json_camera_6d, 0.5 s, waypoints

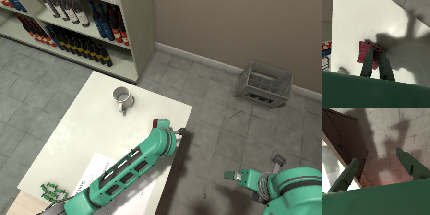R 278 252 528, 0 36 93, 93 35 -14, 104. L 10 100 738, 4 -4 100, -9 100 5, 16. Base. Head 22 69. Camera 1551, 0 -36 -93
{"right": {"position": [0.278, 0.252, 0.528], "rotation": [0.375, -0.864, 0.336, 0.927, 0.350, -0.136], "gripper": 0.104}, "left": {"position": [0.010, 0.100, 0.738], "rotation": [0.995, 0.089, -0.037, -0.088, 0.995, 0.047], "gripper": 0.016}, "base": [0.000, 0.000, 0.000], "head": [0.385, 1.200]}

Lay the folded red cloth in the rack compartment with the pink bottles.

{"right": {"position": [0.278, 0.252, 0.528], "rotation": [0.375, -0.864, 0.336, 0.927, 0.350, -0.136], "gripper": 0.104}, "left": {"position": [0.011, 0.094, 0.741], "rotation": [0.995, 0.089, -0.037, -0.088, 0.995, 0.047], "gripper": 0.008}, "base": [0.000, 0.000, 0.000], "head": [0.385, 1.200]}
